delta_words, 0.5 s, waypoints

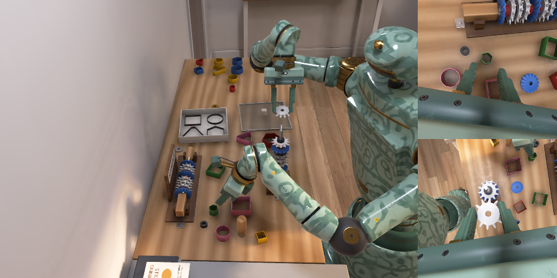R 182 648 976, -3 92 -38, -100 -1 7, 39. L -10 845 814, -44 87 22, 41 -2 91, 37. Base. Camera 937, -4 61 79, 100 6 0

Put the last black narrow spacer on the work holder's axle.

R left 1 up 4 near 7 cw 1 close 9 L left 57 down 40 near 22 tipaway 1 ccw 10 tipleft 3 B500500500
